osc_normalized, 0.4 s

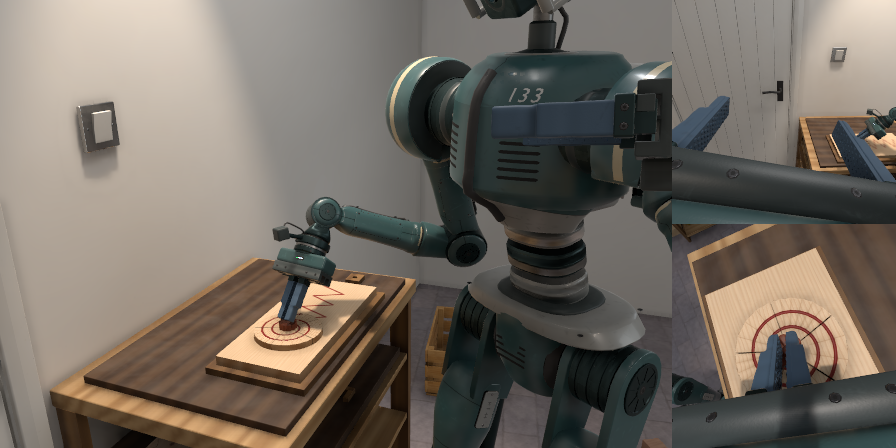R 317 -310 90, 56 26 -79, 43 -90 1, 7. L 387 307 520, 55 -84 -7, -83 -52 -21, 110. Base. Camera 728 614 591, -47 -83 -31, -86 50 -3

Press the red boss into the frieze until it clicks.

[0.008, 0.004, -0.056, 0.000, 0.000, 0.000, 0.85, 0.000, 0.000, 0.000, 0.000, 0.000, 0.000, -1.00, 0.000, 0.000, 0.000]
